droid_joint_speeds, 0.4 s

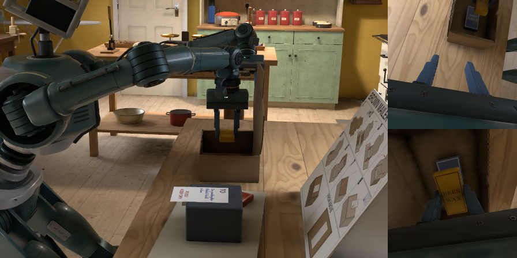R joints 113 8 -108 69 -63 85 -34, 519 -13 98, 1 0 -100, -100 0 -1, 39. L joints 98 38 -77 53 122 -95 -68, 585 222 169, 0 -63 -77, -100 0 0, 50. Torso joints 249. Base. Camera 478 -1391 500, -3 96 -27, 100 4 1

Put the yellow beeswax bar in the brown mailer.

[-0.21, 0.01, -0.10, 0.09, -0.15, -0.23, 0.06, 0.49, 0.00, 0.00, 0.00, 0.00, 0.00, 0.00, 0.00, 0.55, 0.000, 0.000, 0.000, 0.000]
